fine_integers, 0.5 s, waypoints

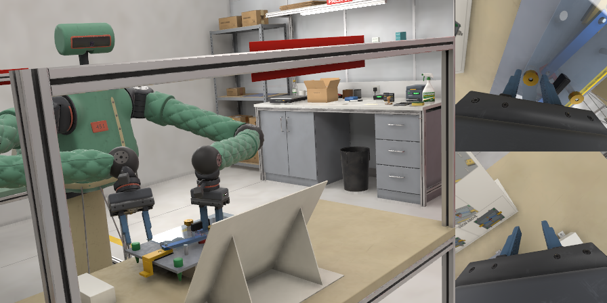R 770 -466 184, 46 -28 -84, -52 -85 0, 43. L 760 -158 110, 0 0 -100, -100 -8 0, 40. Base. Camera 1702 -1301 616, -59 78 -18, 80 59 -8
77031,-46621,18382,27651,-7838,8140,4306,75995,-15836,10977,23046,-21335,40,3994,0,0,0

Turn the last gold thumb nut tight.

77020,-46605,18393,27650,-7837,8141,4306,75962,-15817,10913,30617,-7236,-9,3994,-2,-1,1
